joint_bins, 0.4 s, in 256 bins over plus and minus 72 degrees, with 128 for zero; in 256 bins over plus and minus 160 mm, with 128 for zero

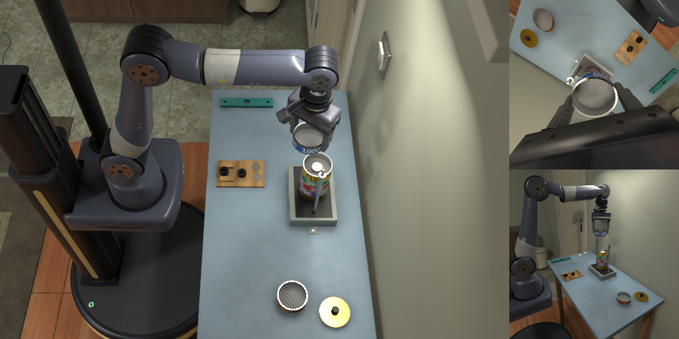R joints 4 23 62 0 95 -57, 513 -30 322, 0 0 -100, -80 60 0, 75. Torso joints 428. Base. Camera 390 -737 1284, 0 54 -84, 100 2 1

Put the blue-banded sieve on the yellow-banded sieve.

124 139 134 128 111 132 154 128 128 128 128
